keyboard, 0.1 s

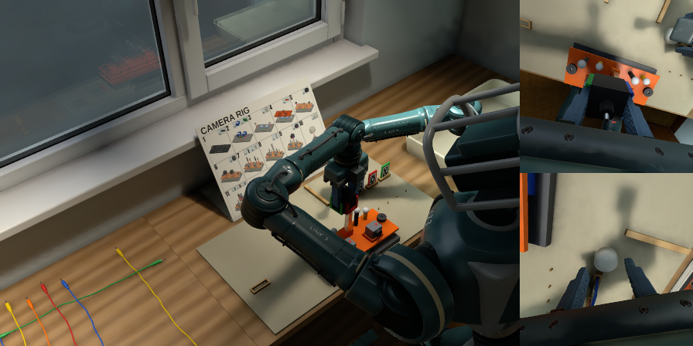R 197 1130 1215, 0 100 1, -92 0 38, 53. L 163 978 1023, 0 100 -1, 74 1 67, 46. Base. Camera 1188, -3 65 76, 100 5 0

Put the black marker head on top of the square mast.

L> d3 f5 w2 e1 x9
